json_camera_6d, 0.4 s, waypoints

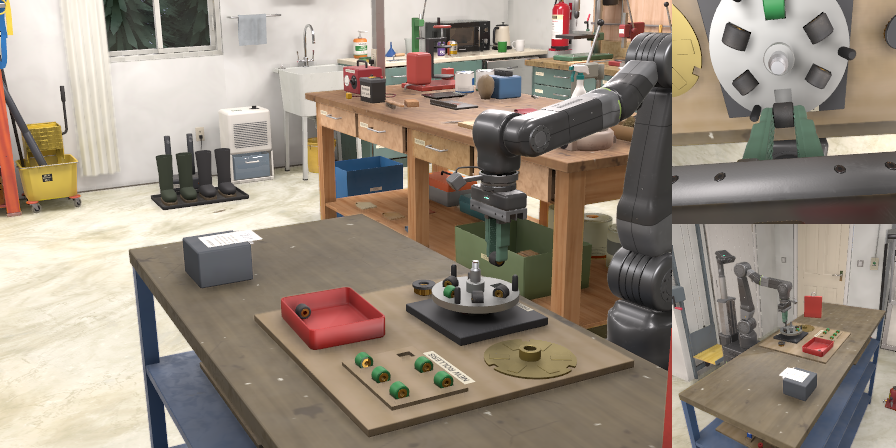R 296 52 1579, 3 96 27, -43 -23 87, 19. Base. Camera 1705, -3 -96 -27
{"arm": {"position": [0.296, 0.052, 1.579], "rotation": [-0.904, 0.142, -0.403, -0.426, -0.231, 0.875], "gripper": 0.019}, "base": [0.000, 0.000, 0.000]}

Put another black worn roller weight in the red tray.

{"arm": {"position": [0.229, 0.023, 1.561], "rotation": [-0.904, 0.142, -0.403, -0.426, -0.229, 0.875], "gripper": 0.000}, "base": [0.000, 0.000, 0.000]}
